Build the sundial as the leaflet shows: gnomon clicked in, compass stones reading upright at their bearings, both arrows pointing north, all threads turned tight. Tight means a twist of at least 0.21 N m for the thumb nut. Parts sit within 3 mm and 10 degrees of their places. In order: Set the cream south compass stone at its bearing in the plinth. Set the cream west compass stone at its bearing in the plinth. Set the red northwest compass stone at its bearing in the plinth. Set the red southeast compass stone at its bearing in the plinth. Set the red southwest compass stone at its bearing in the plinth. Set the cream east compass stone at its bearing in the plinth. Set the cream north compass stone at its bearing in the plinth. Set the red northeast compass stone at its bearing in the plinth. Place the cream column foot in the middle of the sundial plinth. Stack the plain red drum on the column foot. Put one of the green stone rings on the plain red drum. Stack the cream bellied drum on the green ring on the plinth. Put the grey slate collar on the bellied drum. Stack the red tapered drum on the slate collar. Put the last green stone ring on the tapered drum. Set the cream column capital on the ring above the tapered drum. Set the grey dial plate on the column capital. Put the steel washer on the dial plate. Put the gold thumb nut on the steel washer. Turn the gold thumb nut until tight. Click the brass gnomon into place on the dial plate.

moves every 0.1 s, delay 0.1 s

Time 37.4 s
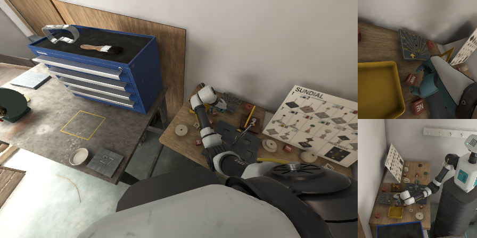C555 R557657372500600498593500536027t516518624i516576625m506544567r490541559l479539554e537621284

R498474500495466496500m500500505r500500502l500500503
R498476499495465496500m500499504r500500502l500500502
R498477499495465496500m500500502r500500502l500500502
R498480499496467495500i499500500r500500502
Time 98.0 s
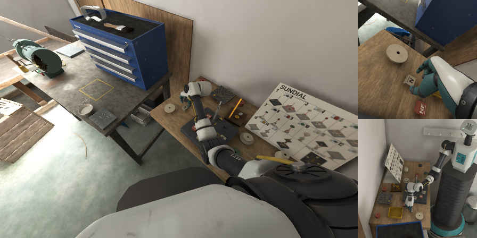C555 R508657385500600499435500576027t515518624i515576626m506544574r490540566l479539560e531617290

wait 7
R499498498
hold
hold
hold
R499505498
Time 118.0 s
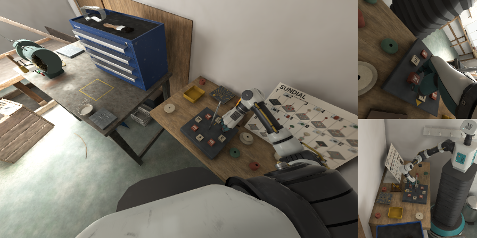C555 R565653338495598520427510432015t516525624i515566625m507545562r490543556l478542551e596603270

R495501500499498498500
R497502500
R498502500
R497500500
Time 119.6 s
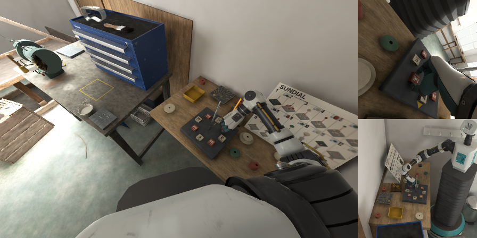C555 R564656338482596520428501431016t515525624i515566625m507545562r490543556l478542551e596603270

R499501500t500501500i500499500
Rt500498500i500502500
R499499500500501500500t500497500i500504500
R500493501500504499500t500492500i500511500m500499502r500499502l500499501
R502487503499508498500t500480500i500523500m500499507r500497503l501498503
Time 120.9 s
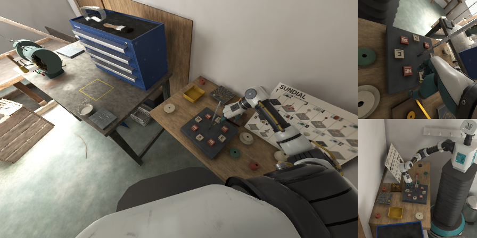C555 R568649346515599505401515496044t515506625i515587625m506544574r490540565l478539559e600599270

R502498508492536498500
R502498507492536500500
R501498507493536501500
R501498507493536502500
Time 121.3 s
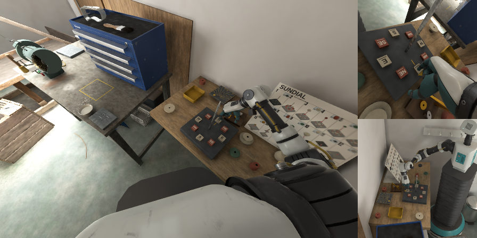C555 R569649348514598485411519542044t515506625i515587625m506543574r490541566l478539560e598600270

R501499506494537503500
R501499505494537504500
R501499505495537505500
R502499505496536505500
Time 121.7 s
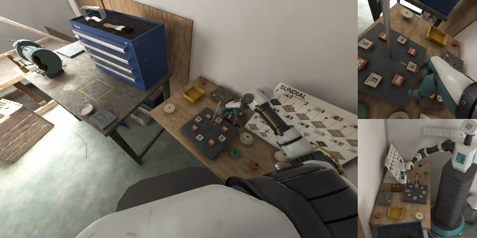C555 R570649350499596473442521578044t515506625i515587625m506543574r490541566l478539560e601599268

R502499505498536506500
R502499504498537506500
R503499503499537506500
R504499503500537505500
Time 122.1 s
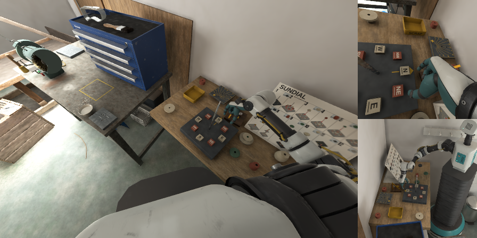C555 R570649353475594477491522597044t515506625i515587625m506543574r490541566l478539560e605595262

R505498502500537505500
R506498502501537505500
R507498501502537505500
R508498499502537504500
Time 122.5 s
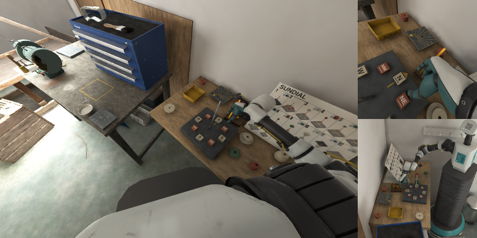C555 R572649354462592492533521592044t515506625i515587625m506543574r490541566l478539560e607594258

R509497496502537504500
R509498493502538503500
R509497489503538502500
R508497487503537501500
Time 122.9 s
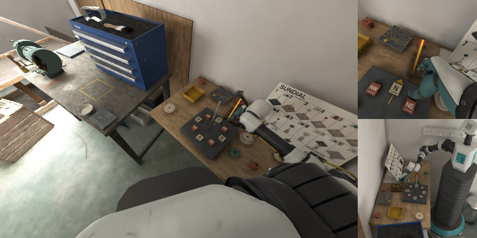C555 R577648353461590519577521560044t515506625i515587625m506543574r490541566l478539560e604600252

R508496486502534500500
R507496486501530500500
R512496482500523498500
R518496478498516496500
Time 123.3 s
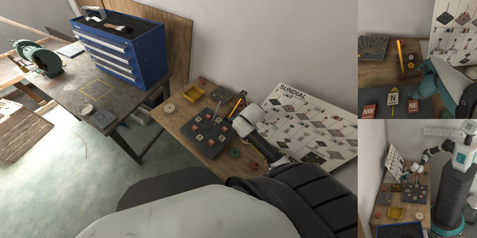C555 R581646347472589535595520524044t515506625i515587625m506543574r490541566l478539560e598607248

R524499473499516494500
R524502471502521492500
R521506473506528490500
R515508476507531489500
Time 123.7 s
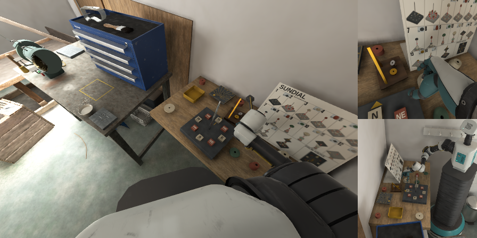C555 R592647337493590543599510497044t515506625i515587625m506543574r490541566l478539560e598606242

R510511477506528490500
R507513477504523492500
R505514482503513495500
R502514489501505498500
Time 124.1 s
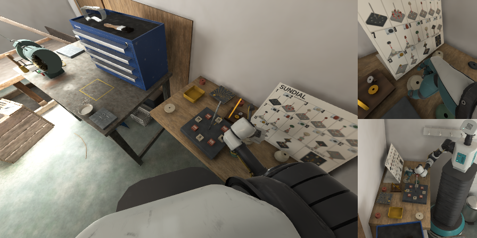C555 R597651328516587547594501467044t515506625i515587625m506543574r490541566l478539560e586617238

R500509494
hold
hold
hold
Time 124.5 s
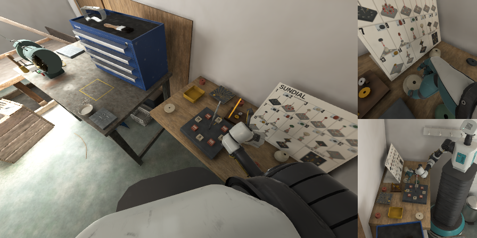C555 R597655326517586547594500465044t515506625i515587625m506543574r490541566l478539560e583619235

hold
R499499501
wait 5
R498499501
hold
hold
hold
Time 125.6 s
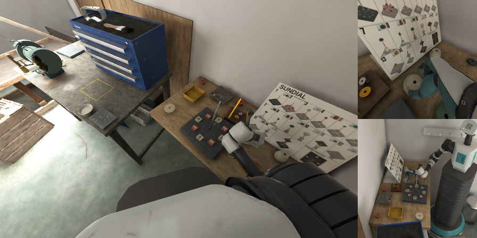C555 R597655327517586547594500465044t515506625i515587625m506543574r490541566l478539560e583619235

R498507501
R498514501
R498518500
R498515500
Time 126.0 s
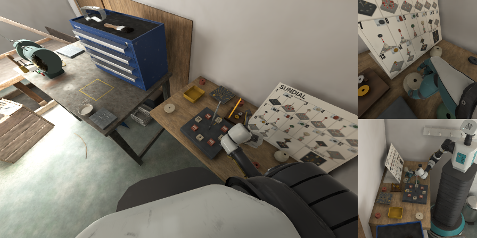C555 R597659327517587547594500465044t515506625i515587625m506543574r490541566l478539560e580620235

R498509500
hold
R499499501
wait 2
Rt500504500i500495500
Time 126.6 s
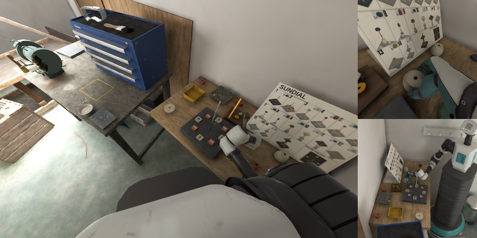C555 R597662327517586547594500465044t515506625i515587625m506543574r490541566l478539560e578622234

hold
Ri500495500
Rt500503500i500495500
Rt500503500i500495500
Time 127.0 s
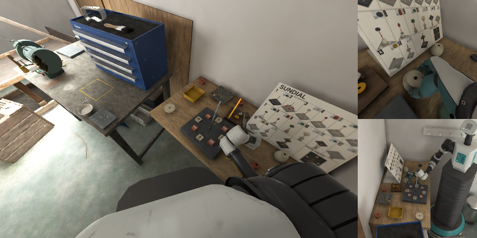C555 R597662327517586547594500465038t515510625i515582625m506543574r490541566l478539560e578622234

Rt500503500i500495500
Rt500503500i500501500
Rt500504500i500502500
Rt500499500
Rt501507499i501490499m500500499l500500499
Rt501516498i501481497m500500497r500500497l501500497
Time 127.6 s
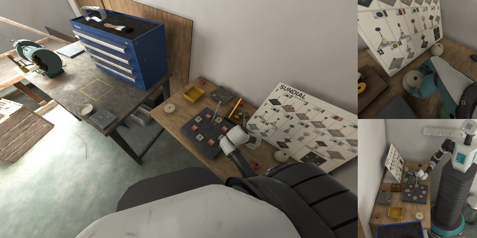C555 R597662327517586547594500465033t515514625i515581625m506543574r490541566l478539560e578622234

Rt501523496i502476495
R499494500m500500497r500500497
R499485500t502525495i503476495m500500497r500500497l501500498
R497470501m500500497l500500498
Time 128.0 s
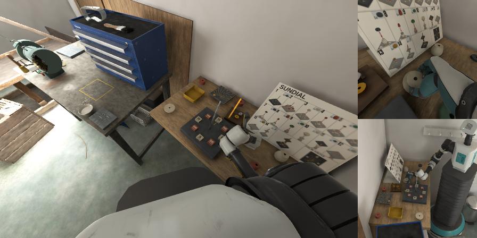C555 R597662327517587547594500465030t514515624i515577625m506544571r490540563l479539557e578621234

R494456502500499498500m501500497r500500497l500500498
R486446503500497495500m501500497r500500497l500500498
R474442505500494492500
R464442509501490490500t503524495m500500497r500501498l500501498
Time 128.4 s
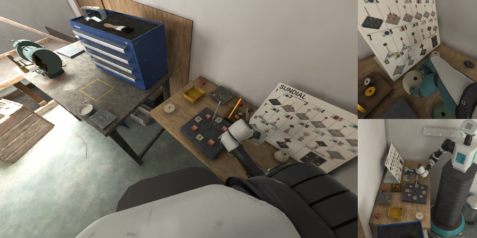C555 R593644327520586548595496468030t514515624i515577625m507544566r491540559l479539554e578622238

R460445513503486489500
R463446518504483491500
R470445523505480495500m500501498r499501498l500501499
R478444529505477499500
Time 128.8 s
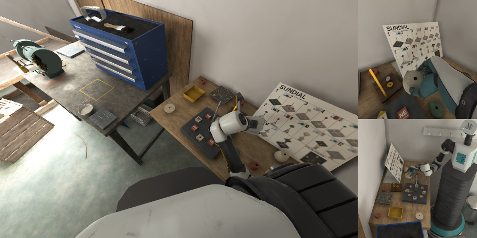C555 R579622333520581555598485487030t515515624i515577625m507544564r491541558l479540552e560629246

R482445534506475502500
R484447539505475504500
R485450543504475505500
R486452547502476506500
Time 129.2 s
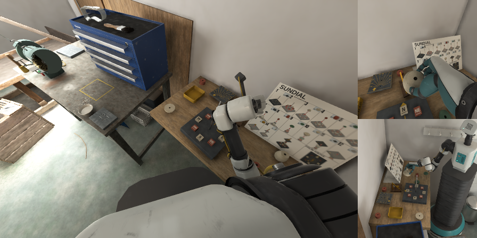C555 R572603346500578563598487515030t515515624i515577625m507545563r490542556l478541551e567626258

R488455550500479507500
R490461554498480507500
R491469557496479507500
R493480555494476505500
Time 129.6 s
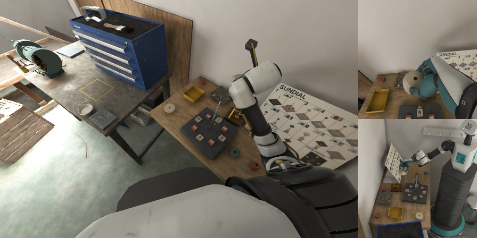C555 R567586365475577559589495544030t515515624i515577625m507545563r490542556l478541551e586608278

R496488550494470503500
R498494542494466501500
R498496534495465500500
R491496525496465499500
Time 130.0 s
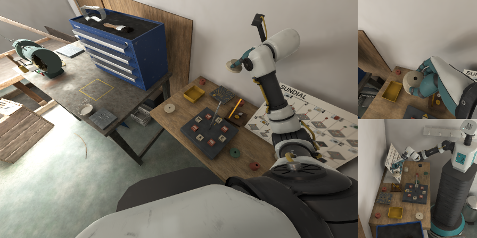C555 R565581384452580537565504576030t515516624i515577625m507545563r490542556l478541551e592595288

R483496515496464498500
R477497500497464497500
R476497484498464496500
R479497470499465495500
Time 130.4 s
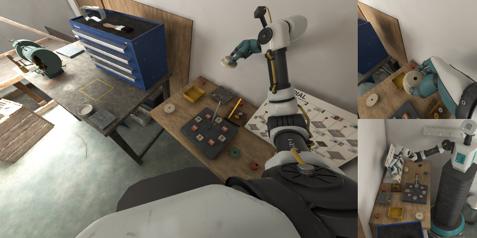C555 R559580390444582505521508597030t515516624i515577625m507545563r490542556l478541551e586589299

R483497461500464496500
R486499456501464497500
R489501452503464498500
R493505449504464499500
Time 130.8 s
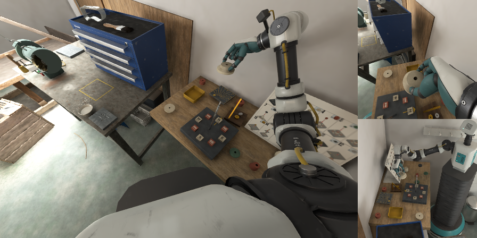C555 R552580375453586479473508596030t515516624i515577625m507545563r490542556l478541551e590585298

R498510444505464502500
R497512446504465504500
R491511452502465504500
R483510462500467503500
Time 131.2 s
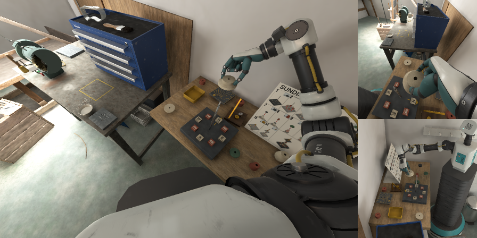C555 R551584354466587465430502572030t515516624i515577625m507545563r490542556l478541551e604578286

R479510472499471501500
R481511480499477500500
R486510487500483500500
R493508492500490500500
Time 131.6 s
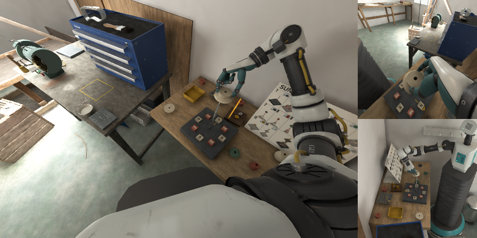C555 R545589342481587454408500538030t515516624i515577625m507545563r490542556l478541551e599584289

hold
hold
hold
hold
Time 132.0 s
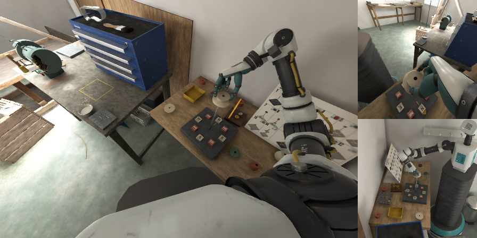C555 R544591340485587452405500530030t515516624i515577625m507545563r490542556l478541551e596587291

R498498499
hold
Rt504524495r500501500
hold
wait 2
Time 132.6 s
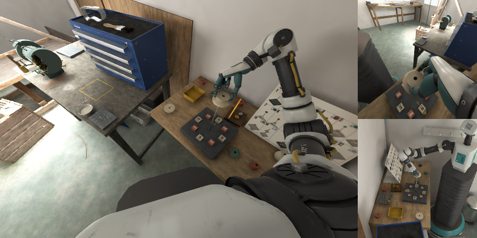C555 R543591340485587452405500530030t516515624i515577625m507545563r490542556l478541551e596587291

R499498498
R499498497
hold
hold
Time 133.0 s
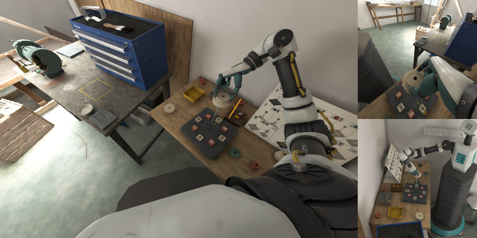C555 R543592339485587452405500530030t516515624i515577625m507545563r490542556l478541551e596587290

hold
R498498500t501524495
R497500501501500499500
R496504500
R497508499
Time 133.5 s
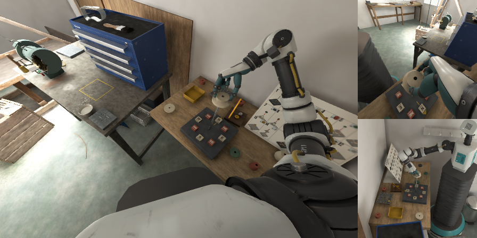C555 R543592340485587453405500530030t515516624i515577625m507545563r490542556l478541551e596587290

R499512499
R500515499
R499518499
R499521499
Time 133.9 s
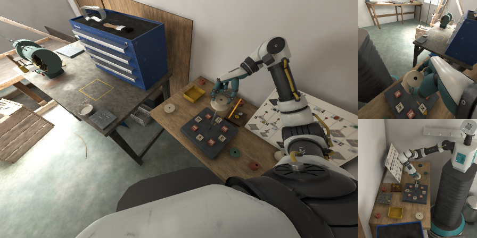C555 R543598340485587453405500530030t515516624i515577625m507545563r490542556l478541551e596589289

R499531499
R499541499
R499548499
R499552500
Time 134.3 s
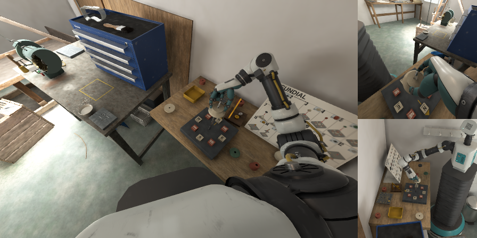C555 R543612340485587453405500530030t515516624i515577625m507545563r490542556l478541551e594595285

R499553499
R499554499
R499552499
R499549499
